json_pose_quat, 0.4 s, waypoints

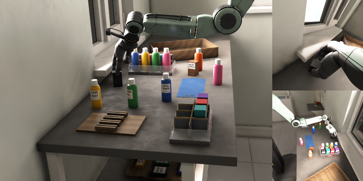R 746 -78 77, 27 7 -96, 27 -96 0, 46, tips 19 24 149, 30 89 150, 8 89 150, -13 48 80. Base. Camera 393 1310 482, 18 -92 -34, -98 -17 -6
{"arm": {"position": [0.746, -0.078, 0.077], "rotation": [0.018, -0.981, -0.137, -0.139], "gripper": 0.046, "thumb": [0.019, 0.024, 0.149], "index": [0.030, 0.089, 0.150], "middle": [0.008, 0.089, 0.150], "ring": [-0.013, 0.048, 0.080]}, "base": [0.000, 0.000, 0.000]}

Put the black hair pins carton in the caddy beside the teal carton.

{"arm": {"position": [0.746, -0.079, 0.069], "rotation": [0.018, -0.981, -0.137, -0.138]}}
